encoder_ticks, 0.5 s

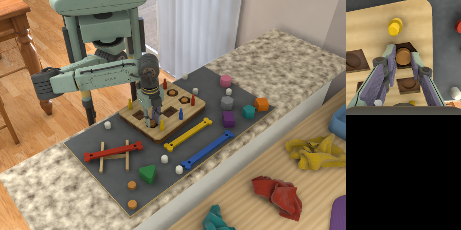R joints 50 104 -68 124 114 -99 58, 571 97 60, -1 0 -100, 36 -93 0, 24. Torso joints 577. Base. Camera 1500 -88 954, -71 20 -68, 28 96 0
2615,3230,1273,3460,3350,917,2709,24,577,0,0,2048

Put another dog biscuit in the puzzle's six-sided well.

2615,3230,1272,3461,3349,917,2709,39,577,0,0,2048
